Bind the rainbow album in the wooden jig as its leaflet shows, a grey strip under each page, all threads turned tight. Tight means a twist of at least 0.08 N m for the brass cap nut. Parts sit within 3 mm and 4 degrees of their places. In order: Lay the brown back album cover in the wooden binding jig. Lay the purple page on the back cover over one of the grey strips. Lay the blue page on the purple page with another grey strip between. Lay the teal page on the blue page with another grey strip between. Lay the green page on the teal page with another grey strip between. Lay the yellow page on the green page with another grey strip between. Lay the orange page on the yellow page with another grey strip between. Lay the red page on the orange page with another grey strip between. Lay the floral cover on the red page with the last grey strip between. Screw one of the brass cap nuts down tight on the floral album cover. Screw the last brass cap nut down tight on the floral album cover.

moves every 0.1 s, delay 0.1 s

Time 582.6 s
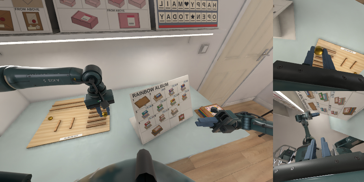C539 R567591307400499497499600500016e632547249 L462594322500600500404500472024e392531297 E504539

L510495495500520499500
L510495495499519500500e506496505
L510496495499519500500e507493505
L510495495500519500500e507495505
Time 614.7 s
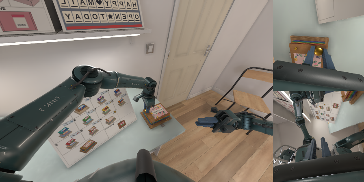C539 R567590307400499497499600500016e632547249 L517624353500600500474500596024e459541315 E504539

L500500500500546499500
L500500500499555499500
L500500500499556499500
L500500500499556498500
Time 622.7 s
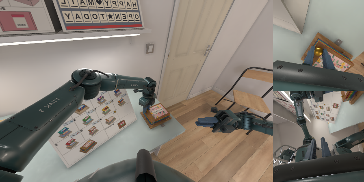C539 R567590307400499497499600500016e632547249 L517624353500600500583500556024e457544315 E504539

L501500500499556499500
L500500500499557498500
L500500500500557498500
L500500500500557498500
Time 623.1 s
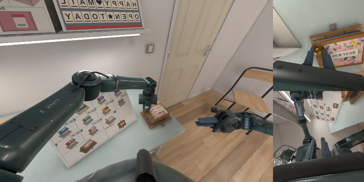C539 R567590307400499497499600500016e632547249 L517624353500600500597500477024e456546315 E504539

L500500500499556498500
L500500500499556499500
L500500500499556499500
L500500500499556498500
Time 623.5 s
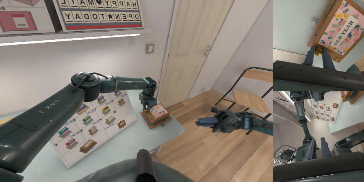C539 R567590307400499497499600500016e632547249 L517624353499600500548501413024e456547315 E504539

L500500500499556498500e498499500
L500500500499556499500
L500500500499557499500
L500500500499557499500
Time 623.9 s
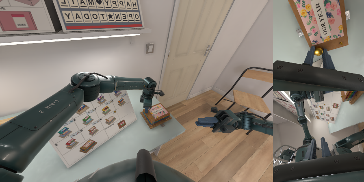C539 R567590307400499497499600500016e632547249 L517624353500600500479500402024e456547315 E504539

L500500500499557499500
L500500500499556499500
L500500500499556498500
L500500500499557498500
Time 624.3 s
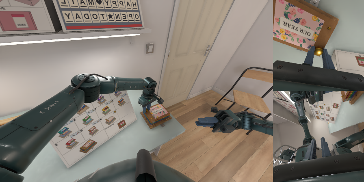C539 R567590307400499497499600500016e632547249 L517624353500600500414500450024e456548315 E504539

L500500500500557499500
L500500500500557499500
L501500500500557498500
L501500500499553498500
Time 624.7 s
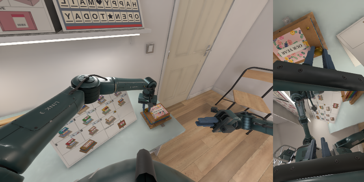C539 R567590307400499497499600500016e632547249 L517624353500600500405500530024e455549315 E504539

L501500500499533499500
L501500500500512500510
L500500500500502500505
L499500500500496500500
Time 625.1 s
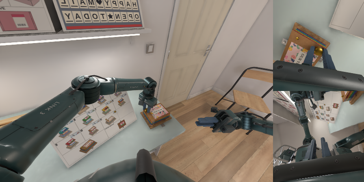C539 R567590307400499497499600500016e632547249 L517624353500600500431499573033e455550315 E504539

L499500500500477500500
L500500500500457500500e501497501
L500500500500447501500
L501500500500445501500
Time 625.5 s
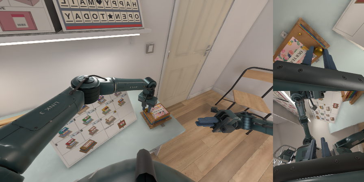C539 R567590307400499497499600500016e632547249 L517624353500600500408500538029e455549315 E504539

L500500500501445501500
L500500500501444501500
L500500500500444501500
L500500500500445501500
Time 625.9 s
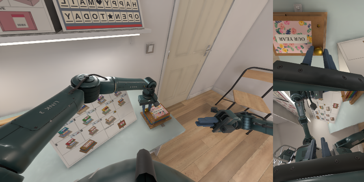C539 R567590307400499497499600500016e632547249 L517624353500600500405500469029e455548315 E504539

L500500500500445502500
L500500500500444501500
L500500500501444501500
L499500500501445501500
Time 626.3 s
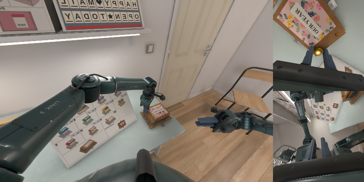C539 R567590307400499497499600500016e632547249 L517624353500600500467500405029e456548315 E504539

L500500500500445501500e501496500
L500500500500444501500
L500500500501444502500
L500500499500445502500
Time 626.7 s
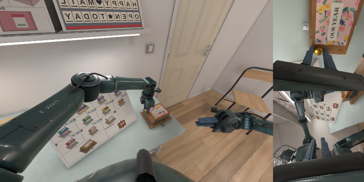C539 R567590307400499497499600500016e632547249 L517624353500600500546500411029e456547315 E504539

L500500500500445501500
L500500500501445501500
L500500500501444501500
L500500500500448501500
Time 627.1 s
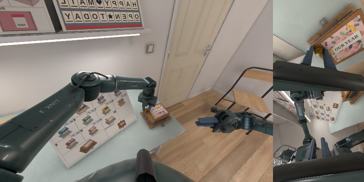C539 R567590307400499497499600500016e632547249 L517624353500600500596500472029e456546315 E504539

L500500500500467501500
hold
hold
L500500500500500500485
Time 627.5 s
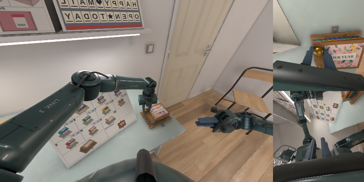C539 R567590307400499497499600500016e632547249 L517624353500600500599500512029e457546315 E504539

hold
hold
hold
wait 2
L500500500500521499500
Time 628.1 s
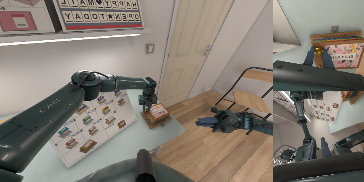C539 R567590307400499497499600500016e632547249 L517624353500600500599500512023e457546315 E504539

L500500500500543499500
L500500500500551499500
L500500500499551498500
L500500500499552498500e500501501
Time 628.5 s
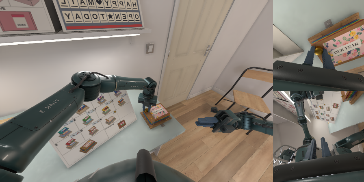C539 R567590307400499497499600500016e632547249 L517624353499600501590501455023e456547315 E504539

L501500500499552498500
L501500500499552498500
L500500500499552498500
L500500500499551499500
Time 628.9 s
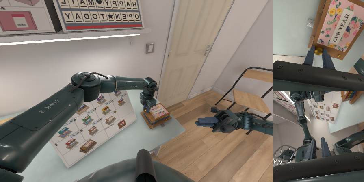C539 R567590307400499497499600500016e632547249 L517624353500600500534500406023e456547315 E504539

L500500499499551499500
L500500499499552499500
L500500499499552499500
L500500499499552499500
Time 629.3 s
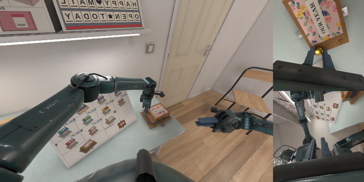C539 R567590307400499497499600500016e632547249 L517624353500600501469501405023e455548315 E504539

L500500499499553499500
L500500500499553499500
L500500500499552500500
L500500500499553500500
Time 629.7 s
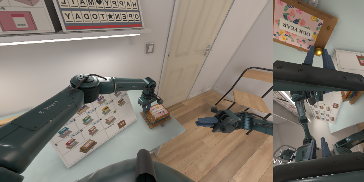C539 R567590307400499497499600500016e632547249 L517624353500600500408500460024e455549315 E504539

L500500500500550499500
L500500500500532499500
hold
hold
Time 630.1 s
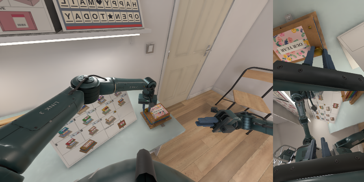C539 R567590307400499497499600500016e632547249 L517624353500600500401500516024e455550315 E504539

hold
L500500500500500500512
hold
hold
